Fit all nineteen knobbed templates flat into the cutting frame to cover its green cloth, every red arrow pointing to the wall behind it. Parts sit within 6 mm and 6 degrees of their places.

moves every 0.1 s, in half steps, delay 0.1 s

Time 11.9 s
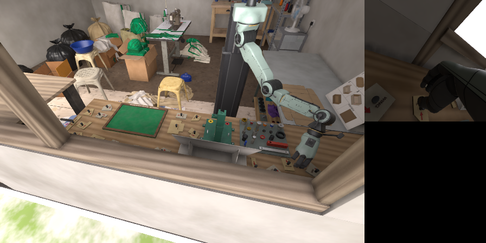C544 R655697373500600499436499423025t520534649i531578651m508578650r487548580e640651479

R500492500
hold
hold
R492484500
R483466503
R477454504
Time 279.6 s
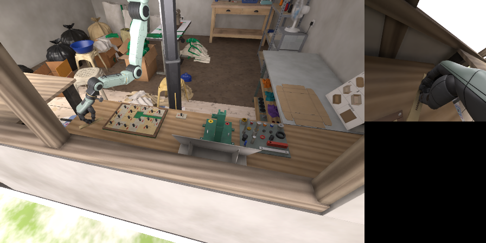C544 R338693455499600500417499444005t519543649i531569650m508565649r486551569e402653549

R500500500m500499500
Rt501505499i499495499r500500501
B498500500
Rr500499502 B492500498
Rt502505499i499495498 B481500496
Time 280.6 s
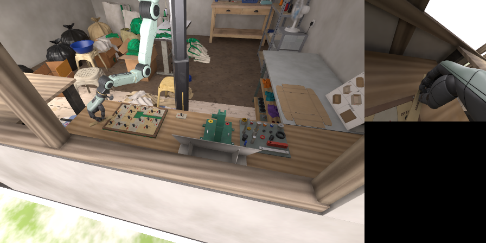C544 R355693461500600500416500446005t520543649i531569650m508565649r486550572e419653553

Rt501506498 B444501489
B445501490
B449500491
B456500492
Rt501506498i499494498r500501499 B464500491
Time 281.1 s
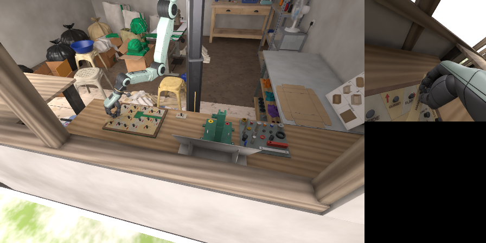C544 R380693469500600500414500449005t520543649i531569650m508565649r486550572e447653558

B473500493
Rt501507498 B484500497
hold
Ri498494498
Rr500500499
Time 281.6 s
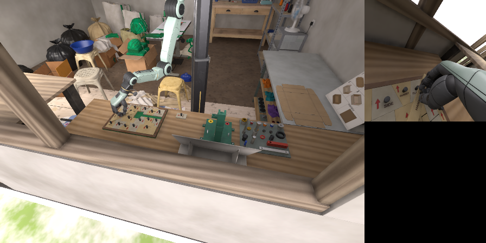C544 R388693472500600500413500451005t519543648i532568650m508565649r486551571e459653560

hold
hold
Rt502507498
hold
hold
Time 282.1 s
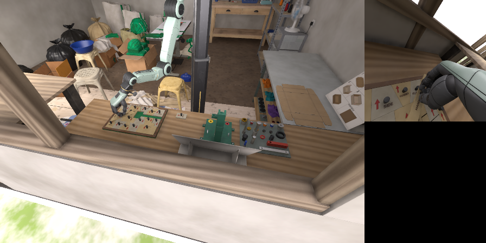C544 R388693471500600500413500451005t519543648i531568650m508565649r486551570e459653560

R517502505500508500500
R538502513500520500500
R561504520500530500500
R579506525500538500500
R594512530502544500500
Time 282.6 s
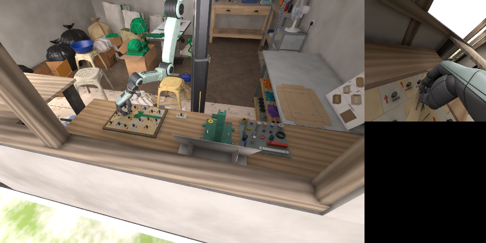C544 R398694475500600499406500467005t520543648i531569650m508565649r486551570e464655562

R604512534502548498500
R608512534502550498500
R604512534502548498500
R590516529502540498500
R573522524502532498500
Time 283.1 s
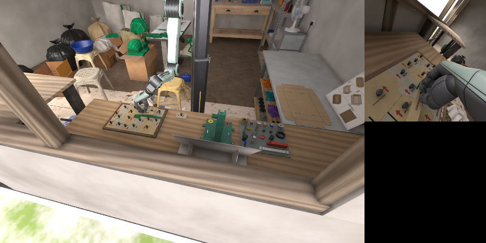C544 R425697484499600499401500511005t520543648i531569650m508565649r486551570e476658567

R548532515502522498500
R527540509502512498500
R512540502
R504532501
R500518500
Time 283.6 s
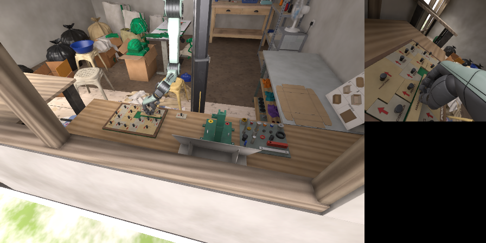C544 R435706487499600500403499525005t520543648i531569650m508565649r486551570e479659568

hold
hold
hold
R502502509481500505500
R505502515466502508500
R506504513475502505500
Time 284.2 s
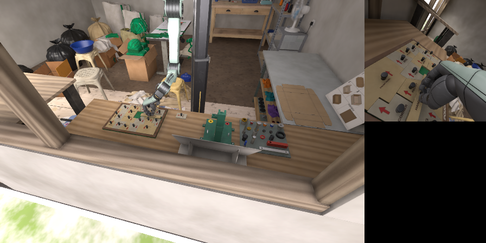C544 R435708487498600495403500525005t520543648i531569650m508565649r486551570e480660572

R503508505491500502500
R502510500
hold
R502502500
hold
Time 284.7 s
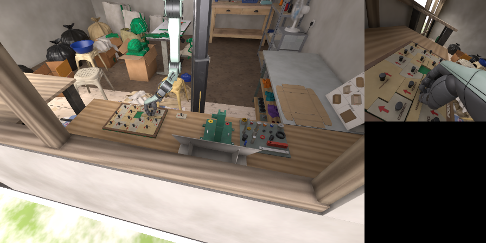C544 R436710488496599484403500525005t520543648i531569650m508565649r486551570e481661579

R500500500506500499500
R499502494515500497500
R500504492519500495500
R500502492519500495500
R499502496513500496500
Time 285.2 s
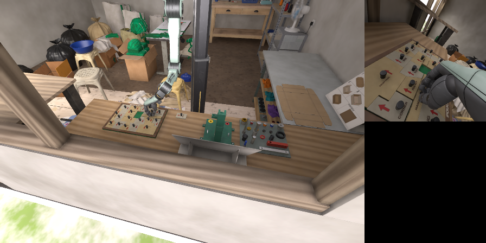C544 R436710488498600493403500525005t520543648i531569650m508565649r486551570e480660573

R498502498504500499500
R500502500
hold
hold
Rt501505499i499495499
